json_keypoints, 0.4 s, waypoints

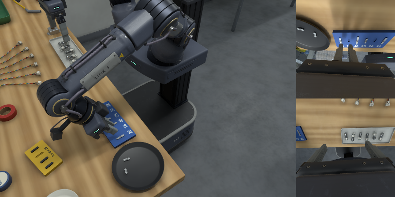R 445 5 991, 0 0 -100, 0 -100 0, 110. L 475 383 853, -50 6 -87, -13 -99 1, 15. Camera 632 780 1431, -41 -54 -74, -80 60 0
{"right": {"points": [445.6, 5.3, 1110.6, 445.4, 70.0, 990.4, 445.3, -60.0, 990.7]}, "left": {"points": [534.0, 376.0, 956.7, 472.2, 366.2, 852.9, 476.9, 400.7, 852.7]}}

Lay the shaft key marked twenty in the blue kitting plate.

{"right": {"points": [445.6, 5.2, 1110.6, 445.5, 70.1, 990.5, 445.4, -59.9, 990.7]}, "left": {"points": [544.0, 452.2, 945.0, 482.2, 453.7, 840.6, 492.7, 486.8, 840.7]}}
